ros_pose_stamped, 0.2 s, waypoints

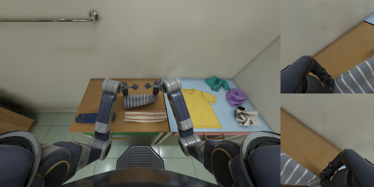R 490 -103 914, -2 9 -100, 100 4 -2, 0, tips 15 35 125, 24 45 124, 7 48 125, -10 43 56, -22 42 51. L 482 100 913, -2 -7 -100, -100 0 2, 0, tips 15 -37 123, 23 -46 124, 5 -50 125, -10 -43 56, -22 -42 51. Base. Head 0 54. Camera 105 0 1448, 58 0 -81, 0 -100 0
right_pose: {position: {x: 0.4898, y: -0.1035, z: 0.9138}, orientation: {x: -0.693, y: -0.719, z: -0.024, w: 0.040}}
right_gripper: {position: 0.0000}
right_thumb: {thumb_x: 0.0149, thumb_y: 0.0353, thumb_z: 0.1247}
right_index: {index_x: 0.0240, index_y: 0.0455, index_z: 0.1241}
right_middle: {middle_x: 0.0067, middle_y: 0.0477, middle_z: 0.1249}
right_ring: {ring_x: -0.0104, ring_y: 0.0433, ring_z: 0.0556}
right_little: {little_x: -0.0219, little_y: 0.0419, little_z: 0.0507}
left_pose: {position: {x: 0.4815, y: 0.0998, z: 0.9131}, orientation: {x: 0.708, y: -0.706, z: 0.015, w: 0.033}}
left_gripper: {position: 0.0000}
left_thumb: {thumb_x: 0.0152, thumb_y: -0.0370, thumb_z: 0.1233}
left_index: {index_x: 0.0229, index_y: -0.0461, index_z: 0.1243}
left_middle: {middle_x: 0.0055, middle_y: -0.0497, middle_z: 0.1249}
left_ring: {ring_x: -0.0097, ring_y: -0.0430, ring_z: 0.0559}
left_little: {little_x: -0.0219, little_y: -0.0417, little_z: 0.0510}
base: {forward: 0.0000, left: 0.0000, turn_left: 0.000}
head: {pan: 0.002, tilt: 0.951}

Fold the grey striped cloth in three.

right_pose: {position: {x: 0.5019, y: -0.1046, z: 0.9253}, orientation: {x: -0.695, y: -0.717, z: -0.015, w: 0.050}}
right_gripper: {position: 0.0005}
right_thumb: {thumb_x: 0.0158, thumb_y: 0.0480, thumb_z: 0.1208}
right_index: {index_x: 0.0223, index_y: 0.0424, index_z: 0.1225}
right_middle: {middle_x: 0.0059, middle_y: 0.0429, middle_z: 0.1223}
right_ring: {ring_x: -0.0102, ring_y: 0.0430, ring_z: 0.0556}
right_little: {little_x: -0.0215, little_y: 0.0418, little_z: 0.0506}
left_pose: {position: {x: 0.4931, y: 0.0996, z: 0.9248}, orientation: {x: 0.708, y: -0.705, z: 0.005, w: 0.042}}
left_gripper: {position: 0.0002}
left_thumb: {thumb_x: 0.0154, thumb_y: -0.0428, thumb_z: 0.1215}
left_index: {index_x: 0.0222, index_y: -0.0442, index_z: 0.1237}
left_middle: {middle_x: 0.0054, middle_y: -0.0465, middle_z: 0.1233}
left_ring: {ring_x: -0.0098, ring_y: -0.0432, ring_z: 0.0557}
left_little: {little_x: -0.0216, little_y: -0.0417, little_z: 0.0510}
base: {forward: 0.0000, left: 0.0001, turn_left: 0.000}
head: {pan: -0.001, tilt: 0.951}
